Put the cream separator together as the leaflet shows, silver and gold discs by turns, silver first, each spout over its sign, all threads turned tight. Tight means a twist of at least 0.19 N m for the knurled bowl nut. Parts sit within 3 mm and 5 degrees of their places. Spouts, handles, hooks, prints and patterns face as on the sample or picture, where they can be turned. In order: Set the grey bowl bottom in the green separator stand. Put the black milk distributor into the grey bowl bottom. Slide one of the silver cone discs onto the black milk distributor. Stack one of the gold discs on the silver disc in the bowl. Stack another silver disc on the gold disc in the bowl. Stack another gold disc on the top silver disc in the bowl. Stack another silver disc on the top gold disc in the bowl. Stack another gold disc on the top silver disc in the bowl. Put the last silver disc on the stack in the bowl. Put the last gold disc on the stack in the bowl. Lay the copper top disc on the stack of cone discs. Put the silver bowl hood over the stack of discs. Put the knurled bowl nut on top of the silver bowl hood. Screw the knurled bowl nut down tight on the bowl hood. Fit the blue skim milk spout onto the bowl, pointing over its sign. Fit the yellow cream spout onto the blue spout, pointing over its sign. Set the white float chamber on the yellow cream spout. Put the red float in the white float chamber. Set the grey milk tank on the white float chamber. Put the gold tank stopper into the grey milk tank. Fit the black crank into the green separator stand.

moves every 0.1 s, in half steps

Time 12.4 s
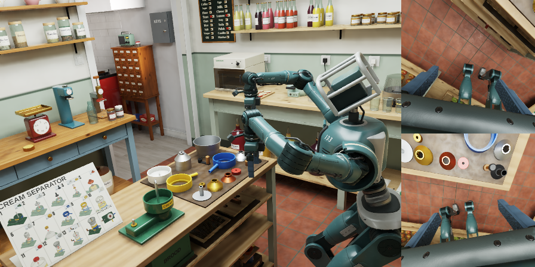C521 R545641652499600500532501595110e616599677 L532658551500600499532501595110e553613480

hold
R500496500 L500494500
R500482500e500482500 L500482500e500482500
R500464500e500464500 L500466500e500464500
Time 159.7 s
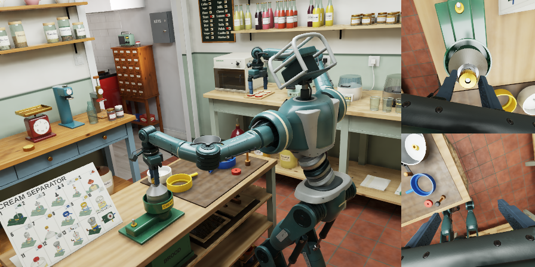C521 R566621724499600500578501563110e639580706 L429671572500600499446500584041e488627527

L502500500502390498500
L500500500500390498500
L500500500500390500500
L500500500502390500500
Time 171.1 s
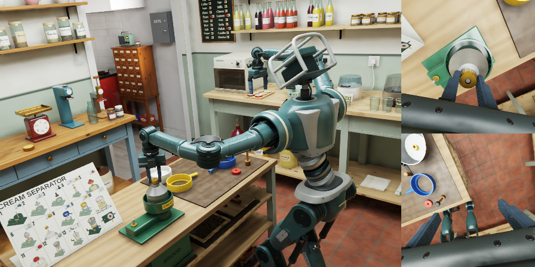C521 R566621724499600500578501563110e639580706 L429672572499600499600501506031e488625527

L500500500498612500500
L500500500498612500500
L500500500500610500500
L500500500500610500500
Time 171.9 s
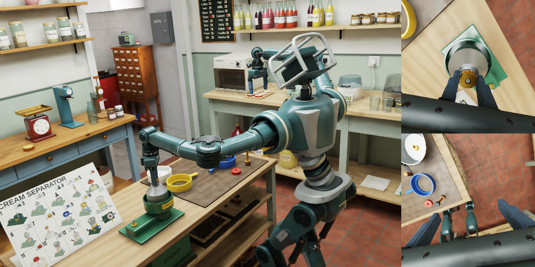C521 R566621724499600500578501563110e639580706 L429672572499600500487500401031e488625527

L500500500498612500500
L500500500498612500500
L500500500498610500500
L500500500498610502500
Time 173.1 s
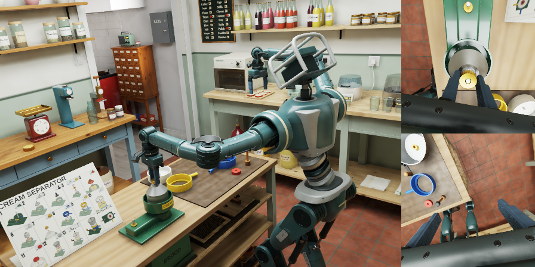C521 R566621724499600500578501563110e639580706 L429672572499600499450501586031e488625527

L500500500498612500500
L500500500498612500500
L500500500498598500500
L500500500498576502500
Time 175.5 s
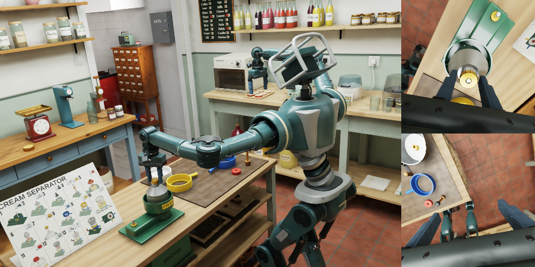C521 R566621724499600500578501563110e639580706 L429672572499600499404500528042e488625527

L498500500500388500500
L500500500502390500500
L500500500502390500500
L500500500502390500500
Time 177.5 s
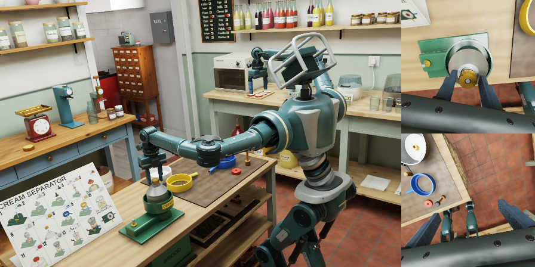C521 R566621724499600500578501563110e639580706 L429672572499600499587502549042e488624527

L500500500
hold
L500500500500500500480
hold
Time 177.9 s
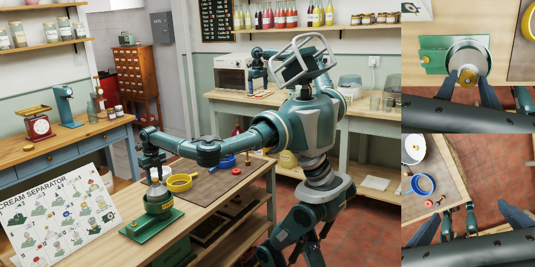C521 R566621724499600500578501563110e639580706 L429672572499600499582502557037e488624526

hold
hold
L500500500500504500500
L500500500500522500500
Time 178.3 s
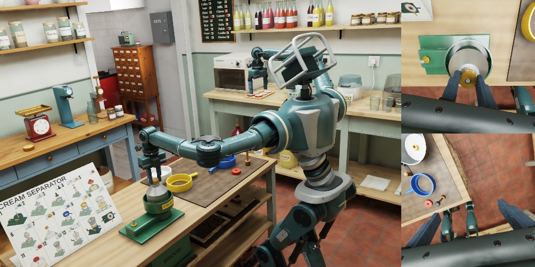C521 R566621724499600500578501563110e639580706 L429672572499600499583501556030e488624527

L500500500500544500500
L500500500498570500490
L500500500498590500500
L500500500498598500500
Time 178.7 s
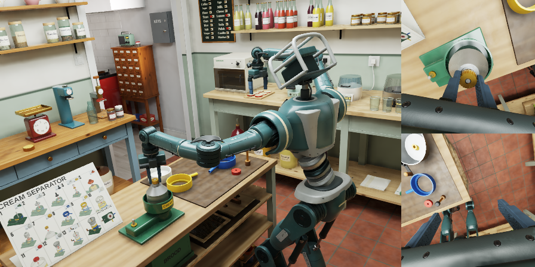C521 R566621724499600500578501563110e639580706 L429672572499600500599501511029e488624527

L500500500498600500500
L500500500498600500500
L500500500498600500500
L500500500498602502500
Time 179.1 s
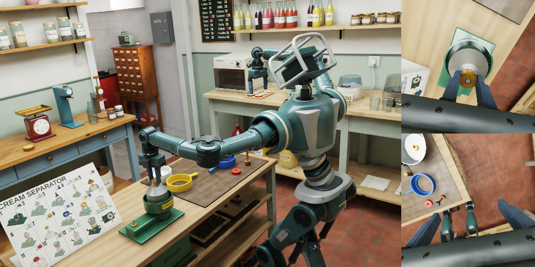C521 R566621724499600500578501563110e639580706 L429672572500600500580500440029e488624527

L500500500498602502500
L500500500498602500500
L500500500498600500500
L500500500498600500500
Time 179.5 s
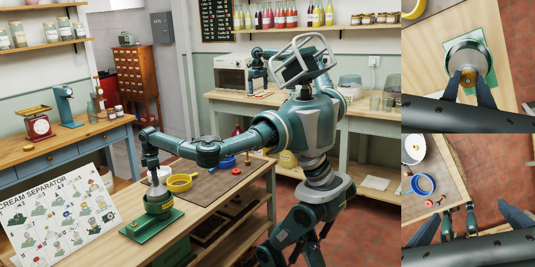C521 R566621724499600500578501563110e639580706 L429672572500600500517500402029e488625527

L502500500498602502500
L500500500498602502500
L500500500498600500500
L500500500498600500500
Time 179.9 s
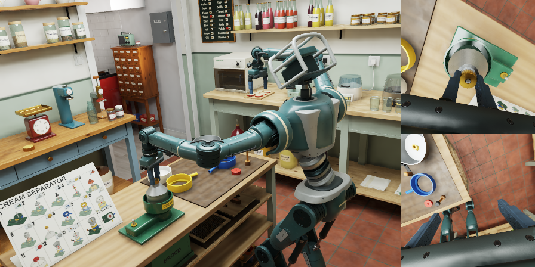C521 R566621724499600500578501563110e639580706 L429672572500600500445500416029e488625527

L500500500498602502500
L500500500498602502500
L500500500498598502500
L500500500498580502500
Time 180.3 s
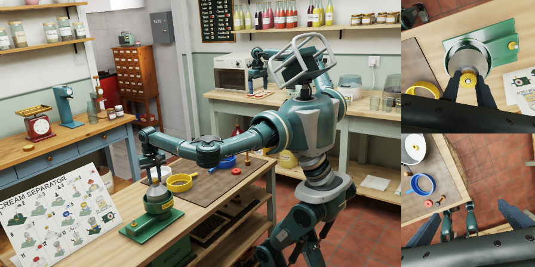C521 R566621724499600500578501563110e639580706 L429672572500600499403500476029e488625527

L500500500498560502500
L500500500498548502500
L500500500498544502500
L500500500498544502500
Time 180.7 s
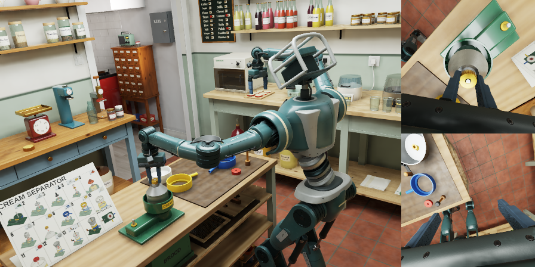C521 R566621724499600500578501563110e639580706 L429672572500600499401500516029e488625527

L500500500498542502500
L500500500498542502500
L500500500498542502500
L500500500500542500500
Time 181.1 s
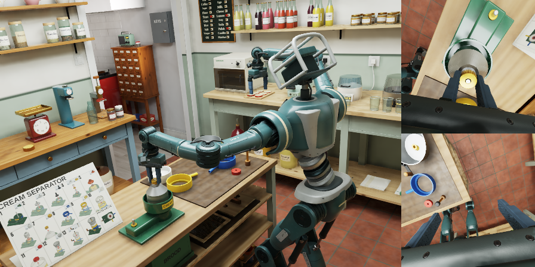C521 R566621724499600500578501563110e639580706 L429672572500600499410500543029e488625527

L500500500500542500500
L500500500500542500500
L500500500500542500500
L500500500498542500500
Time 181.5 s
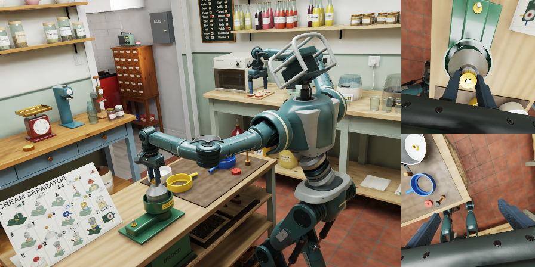C521 R566621724499600500578501563110e639580706 L429672572500600499427500569029e488624527

L500500500498542500500
L500500500498542500500
L500500500498544500500
L500500500500544500500
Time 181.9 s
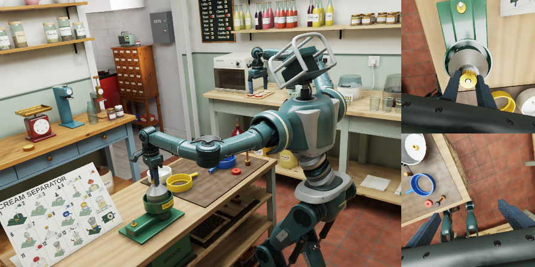C521 R566621724499600500578501563110e639580706 L429672572499600498456501590029e488625527

L500500500500540500500
L500500500500498500500
hold
hold
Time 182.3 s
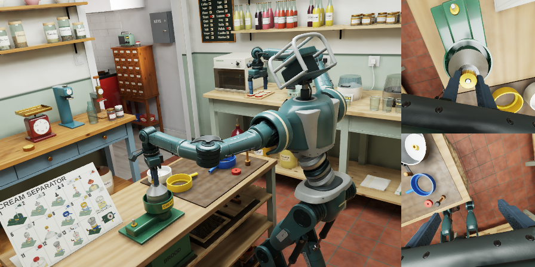C521 R566621724499600500578501563110e639580706 L429672572499600499464501593029e488624527

hold
hold
L500500500500500500500
L500500500500504500500
hold
hold
L500500500500500500500
hold
hold
hold
hold
L500500500500502500500
L500500500500504500500
hold
L500500500500500500500
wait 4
L500500500500500500517
hold
hold
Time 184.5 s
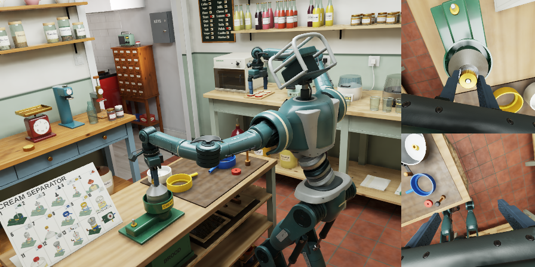C521 R566621724499600500578501563110e639580706 L429672572499600499464501593039e488624527

hold
hold
L502486502
L504470506
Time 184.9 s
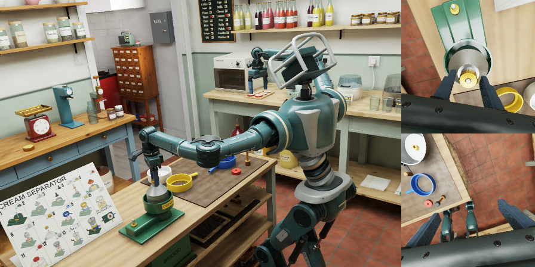C521 R566621724499600500578501563110e639580706 L429672572499600499464501593046e488625527

L518468531500502500500
L537476558500506500472
L548490577500508500500
L553504587500510500500
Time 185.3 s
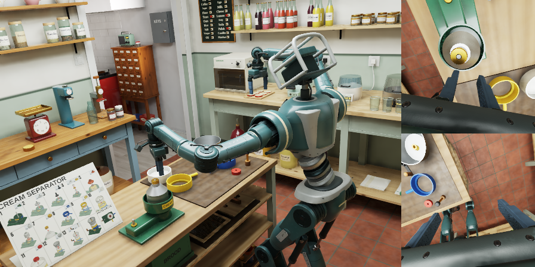C521 R566621724499600500578501563110e639580706 L434666581499600499467501594036e485631531

L555514591500510498500e480546541
L555518589500510498500e480530543
L555520589502510500500e481526543
L555520589502510500500e481518545
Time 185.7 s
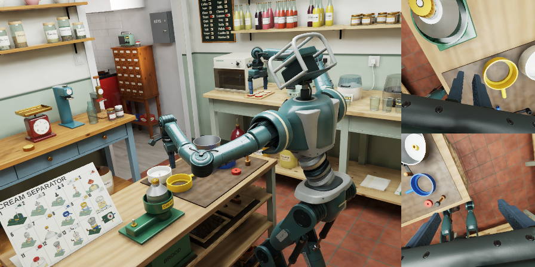C521 R566621724499600500578500563110e639580706 L446669600499600499474501597018e481640540

L555520589500510498500e479508553
L555520589500512498500e481510555
L555520589502512500500e483510559
L555520589502510500500e484508563
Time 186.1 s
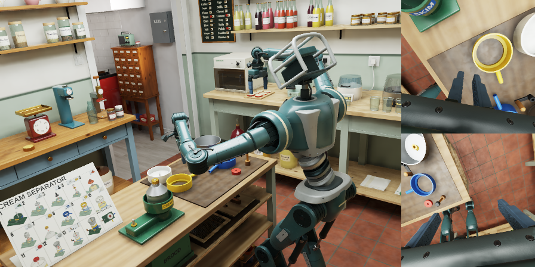C521 R566621724499600500578500563110e639580706 L460674622499600499483501599018e477642553

L555520589500510498500e484500569
L555520589500510498500e488498573
L553518589500510500500e492500576
L553520587502510500500
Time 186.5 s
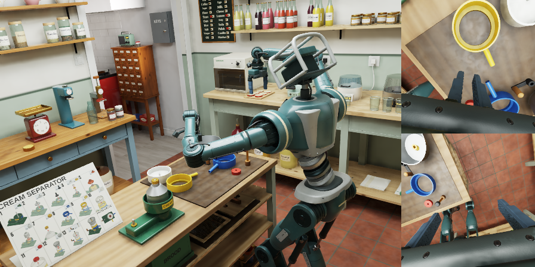C521 R566621724499600500578501563110e639579706 L472678641499600499490501600018e474642569

L555520587502510498500e501504582
L555520589500510498500e507502587
L555518589500510500500e513504587
L555520589502510500500
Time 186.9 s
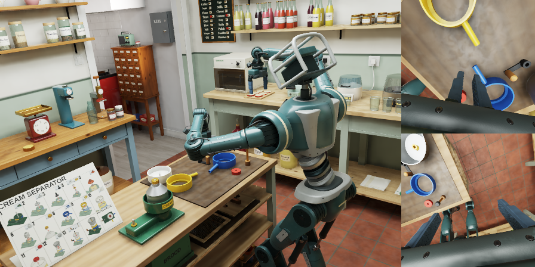C521 R566621724499600500578500563110e639579706 L482682658500600499497501600018e476643588

L555520587502512500500
L555520587502512500500
L555520589502510500500
L553520589500510500500
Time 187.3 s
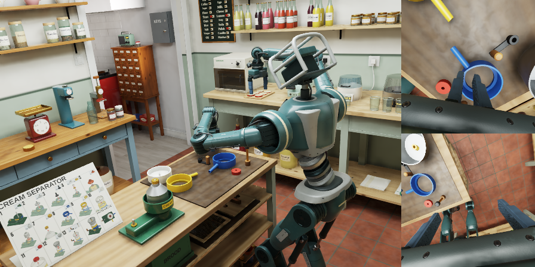C521 R566621724499600500578500563110e639579706 L496687680500600500506500600018e483644607

L553522587500510500500
L553524587502510500500
L549530581502510500500
L544536571502508500500
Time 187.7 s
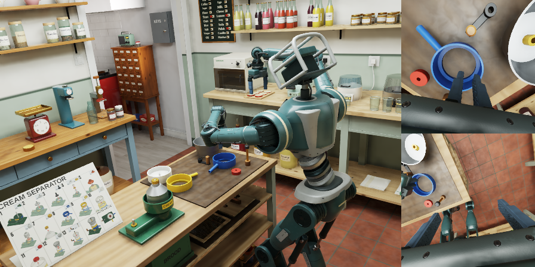C521 R566621724499600500578500563110e639579706 L506692697500600499513501599018e495644625

L529536548
L515532525
L504520508
L502508502
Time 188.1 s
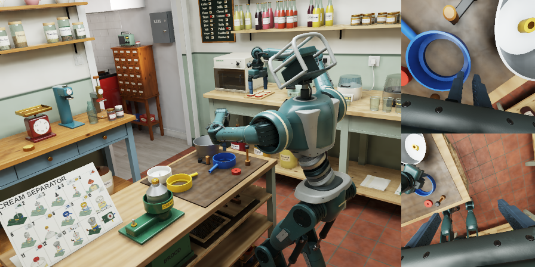C521 R566621724499600500578500563110e639579706 L511699705500600500515500599018e502646631

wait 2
L498500500
hold
L498506500
L498518500
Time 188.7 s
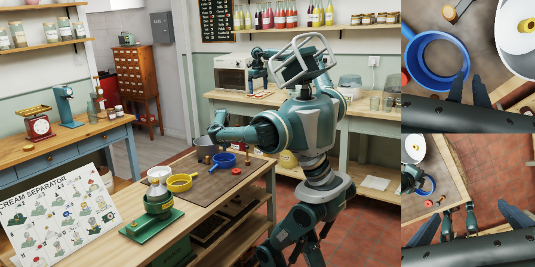C521 R566621724499600500578501563110e639579706 L511700706500600500515500599018e502646631

L498530502
L498534502500502500500
L500530500
L500524500
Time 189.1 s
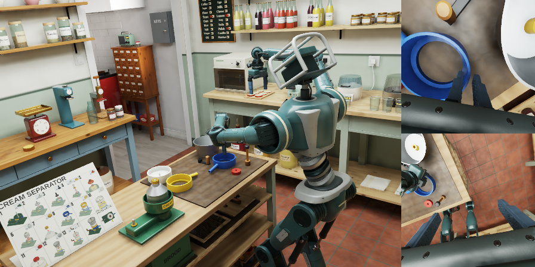C521 R566621724499600500578501563110e639579706 L511706706500600500516500599018e503649631

L500514500
L500506500
hold
L500500500500500500482
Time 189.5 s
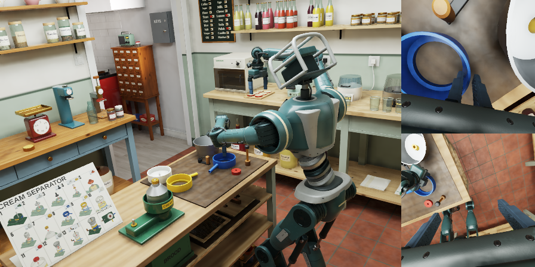C521 R566621724499600500578501563110e639579706 L511708706500600500516500599018e503649631

hold
hold
hold
L500498500
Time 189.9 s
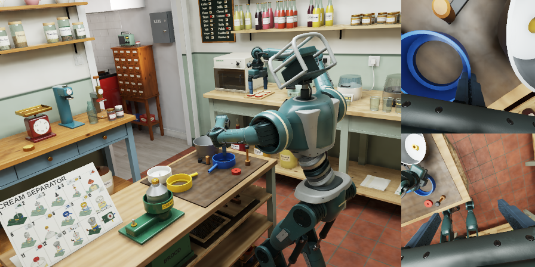C521 R566621724499600500578501563110e639579706 L511708706500600500516500599003e503649631

L500486500
L498468496
L489450481500492500500
L478438461498484498500
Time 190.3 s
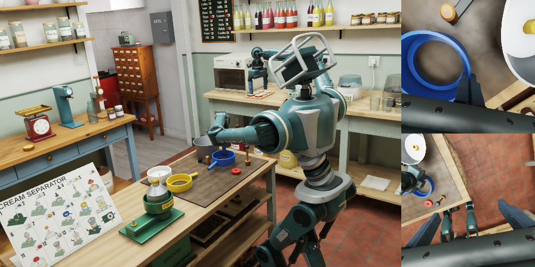C521 R566621724499600500578501563110e639579706 L510702704500600500514500599002e500647629

L469442448498474498500
L467454442500466500500e453500449
L467466440500464500500
L465472440498464500500
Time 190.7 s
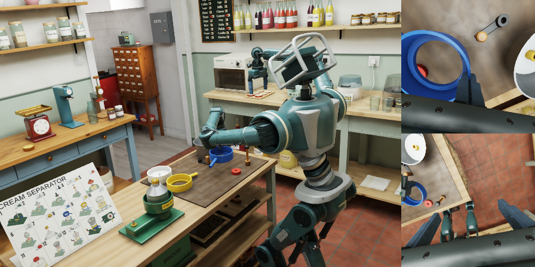C521 R566621724499600500578501563110e639580706 L503692692500600501491499600002e490646618

L465474440498464500500
L467478440498462500500
L467480442500462500500
L467482442500464498500
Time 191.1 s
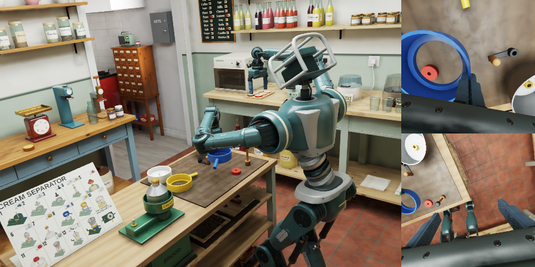C521 R566621724499600500578501563110e639580706 L496686679500600501464499593002e482646606

L467482440498464498500e473486444
L465482440498464500500e473478440
L465482442500464500500e477482441
L467484442500462500500
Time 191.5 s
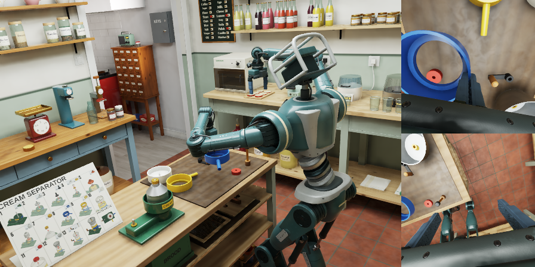C521 R566621724499600500578501563110e639580706 L489683666500600501440499580002e477643593

L467484440498462500500
L467484440498464500500
L465484440498464500500
L465484440500464498500
